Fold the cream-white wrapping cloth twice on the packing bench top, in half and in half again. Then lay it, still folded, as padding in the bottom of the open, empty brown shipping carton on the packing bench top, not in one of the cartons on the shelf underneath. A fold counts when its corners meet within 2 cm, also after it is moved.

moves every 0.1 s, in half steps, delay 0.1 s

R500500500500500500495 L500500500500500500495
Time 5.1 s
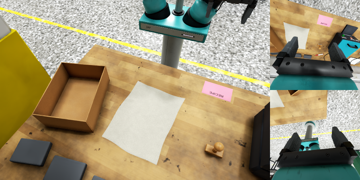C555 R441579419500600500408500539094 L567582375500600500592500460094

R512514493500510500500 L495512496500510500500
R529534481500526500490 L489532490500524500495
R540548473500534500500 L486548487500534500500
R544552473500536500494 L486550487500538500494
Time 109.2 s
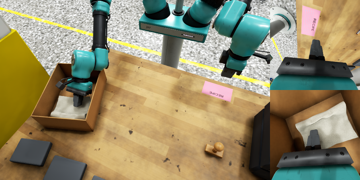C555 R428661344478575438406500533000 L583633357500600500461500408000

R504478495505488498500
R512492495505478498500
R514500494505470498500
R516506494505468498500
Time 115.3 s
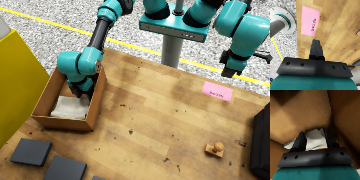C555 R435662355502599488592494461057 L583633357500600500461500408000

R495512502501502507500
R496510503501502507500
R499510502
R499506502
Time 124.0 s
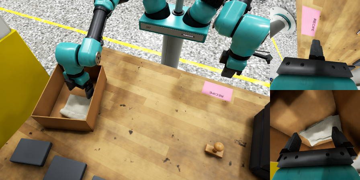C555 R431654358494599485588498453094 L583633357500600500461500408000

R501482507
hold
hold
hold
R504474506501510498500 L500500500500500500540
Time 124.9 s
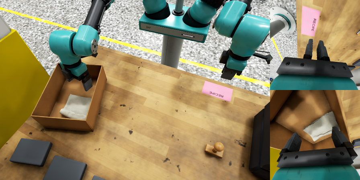C555 R433642362497599487583495444094 L583633357500600500461500408021

R511470523504532495500 L500500500500500500540
R512480526506534496500 L500500500500500500540
R513484529505534498500 L500500500500500500540
R513484529505534498500 L500500500500500500537
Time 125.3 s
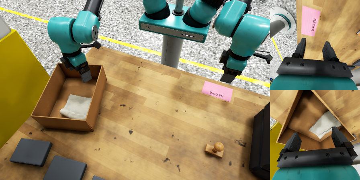C555 R436633367498600491567494426094 L583633357500600500461500408057

R513482529504534497500
R515484529504534495500
R514482531506534496500
R515484529506534496500
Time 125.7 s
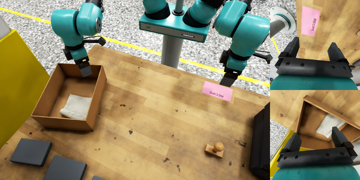C555 R439630374498600494545496411094 L583633358500600500461500408093

R515484529505534498500
R513484529505534498500
R514486527504532497500
R509490518504520497500
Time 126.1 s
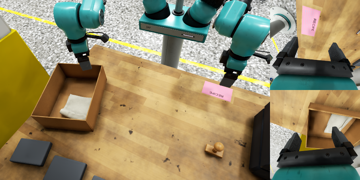C555 R442626380499600499521499402094 L583633357500600500461500408094

hold
R500500500500500500500
hold
hold
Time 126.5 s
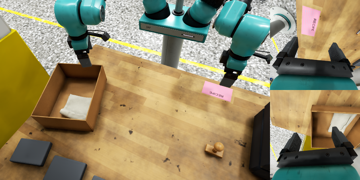C555 R443625382500600500512500401094 L583633357500600500461500408094

hold
hold
hold
hold
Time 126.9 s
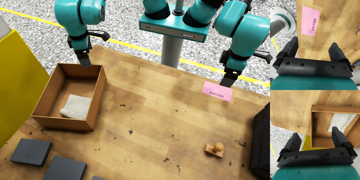C555 R443625382500600500512500401094 L583633357500600500461500408094

hold
hold
hold
hold
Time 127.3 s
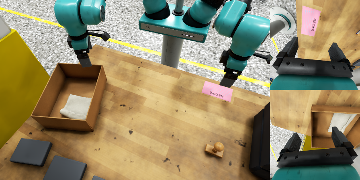C555 R443625382500600500512500401094 L583633357500600500461500408094

done
